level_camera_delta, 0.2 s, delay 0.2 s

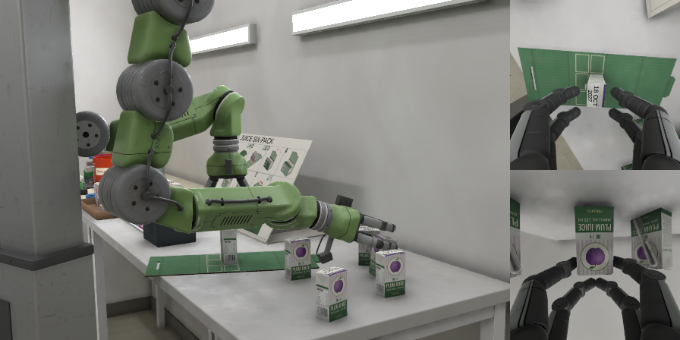R 270 297 1191, 89 33 31, -33 0 94, 43, tips 18 -30 146, 18 29 146, -18 7 146, -18 -6 146. L -69 273 1313, 0 100 0, 99 0 14, 44, tips 18 30 146, 18 -30 146, -18 -30 147, -18 30 146. Base. Camera 387, 0 13 99, 100 2 0

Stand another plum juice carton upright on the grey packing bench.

R500502500501500500508t500495500i500505500m500506500r500494500 L500500500500500500501t500500500i500500500m500500500r500500500 B500500500
